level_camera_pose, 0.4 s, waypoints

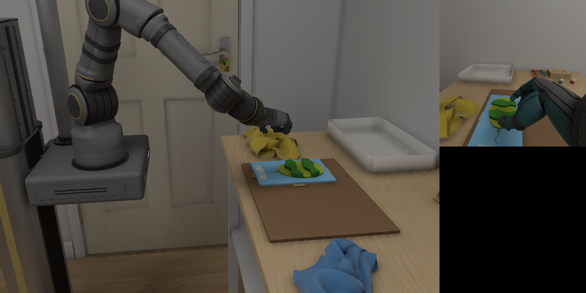R 135 340 942, 13 72 68, 98 -1 -17, 23, tips 13 14 104, 13 65 106, 5 36 62. Base. Camera 490, 0 37 93, 100 1 0
R534585485513572568598499483023t500500500i500500500m500500500 B500500500

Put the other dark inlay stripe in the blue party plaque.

R532583484512572568599499483024
